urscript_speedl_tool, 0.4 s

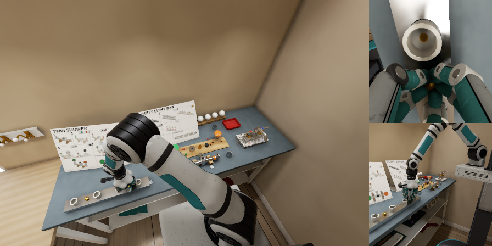R -329 863 313, 0 100 0, 69 0 73, 11, tips 0 -13 146, 10 -8 145, 11 7 145, -2 14 145, -14 1 145. Base. Camera 910, 0 72 69, 100 0 0

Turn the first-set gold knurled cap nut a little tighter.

speedl(in_tool([0.001, 0.000, -0.003, 0.00, 0.00, 0.02]), a=5)
rq_move(255)
set_thumb([0.000, 0.000, 0.000])
set_index([0.005, 0.007, 0.002])
set_middle([-0.004, 0.005, 0.002])
set_ring([-0.003, -0.003, 0.000])
set_little([0.001, -0.007, 0.000])
set_base([0.000, 0.000, 0.000])
